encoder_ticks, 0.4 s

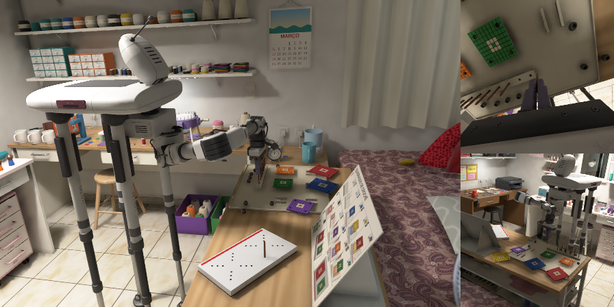R joints 39 107 -83 125 108 -86 90, 586 169 109, 1 1 -100, -6 -100 -1, 5. Torso joints 555. Base. Camera 923 -1232 723, -30 89 -34, 95 30 -5
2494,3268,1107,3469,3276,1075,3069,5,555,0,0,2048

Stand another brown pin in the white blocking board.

2686,3246,1140,3505,3277,1045,2989,0,555,0,0,2048
